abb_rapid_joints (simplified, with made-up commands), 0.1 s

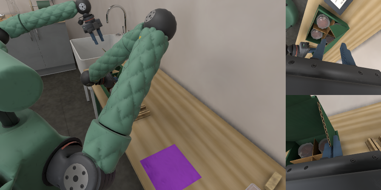R joints 131 8 -125 126 -112 106 147, 654 -19 147, 76 -58 -31, -61 -79 -2, 2. L joints 120 49 -95 99 119 -86 -54, 758 207 319, 10 -31 -95, 95 -25 18, 39. Torso joints 450. Base. Camera -87 -479 702, 73 31 -61, 42 -91 3
T_ROB_R: MoveAbsJ [131.1,7.7,-124.5,126.2,-111.5,106.0,147.2], v10, fine, tool0;
T_ROB_R: g_MoveTo 2.5;
T_ROB_L: MoveAbsJ [120.3,48.9,-95.5,99.2,118.6,-85.8,-53.8], v10, fine, tool0;
T_ROB_L: g_MoveTo 38.7;
Set_torso [450.3];
Set_base [0.0,0.0,0.0];

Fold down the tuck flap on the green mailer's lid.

T_ROB_R: MoveAbsJ [131.0,7.8,-124.5,126.1,-111.4,106.0,147.3], v10, fine, tool0;
T_ROB_R: g_MoveTo 3.0;
T_ROB_L: MoveAbsJ [122.0,43.1,-96.8,99.3,118.6,-89.6,-55.6], v300, fine, tool0;
T_ROB_L: g_MoveTo 41.7;
